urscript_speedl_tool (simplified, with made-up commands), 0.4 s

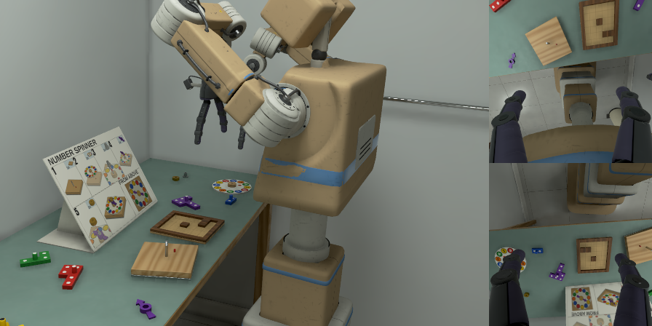R 42 425 1561, 0 100 0, -42 0 -91, 126, tips 0 -74 146, 0 74 147. L -70 351 1333, 0 100 0, 42 0 91, 126, tips 0 75 146, 0 -74 147. Base. Camera 723, 2 31 95, 100 -5 0

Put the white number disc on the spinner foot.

right: speedl(in_tool([-0.001, -0.003, 0.001, 0.00, 0.00, 0.00]), a=5)
right: rq_move(0)
right: set_thumb([0.000, 0.000, 0.000])
right: set_index([0.000, 0.000, 0.000])
left: speedl(in_tool([0.002, 0.003, 0.000, 0.00, 0.00, 0.00]), a=5)
left: rq_move(0)
left: set_thumb([0.000, 0.000, 0.000])
left: set_index([0.000, 0.000, 0.000])
set_base([0.066, -0.175, 0.234])
